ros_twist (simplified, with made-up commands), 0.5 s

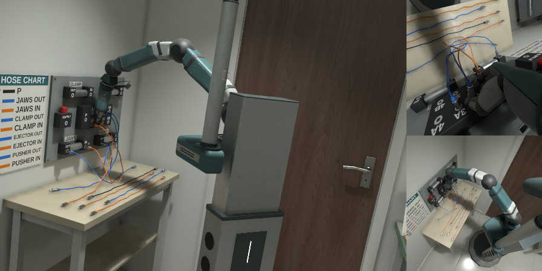R 658 340 294, 73 -15 -67, -53 48 -69, 0, tips 21 35 107, 19 58 108, 6 35 76. Base. Camera -1212 879 602, 85 -50 -18, -48 -86 15

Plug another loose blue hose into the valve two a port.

twist: {linear: {x: 0.003, y: 0.003, z: 0.001}, angular: {x: 0.00, y: 0.01, z: 0.00}}
gripper: {position: 0.000}
thumb: {thumb_x: 0.000, thumb_y: 0.000, thumb_z: 0.000}
index: {index_x: 0.000, index_y: 0.000, index_z: 0.000}
middle: {middle_x: 0.000, middle_y: 0.000, middle_z: 0.000}
cmd_vel: {linear: {x: 0.000, y: 0.000}, angular: {z: 0.000}}
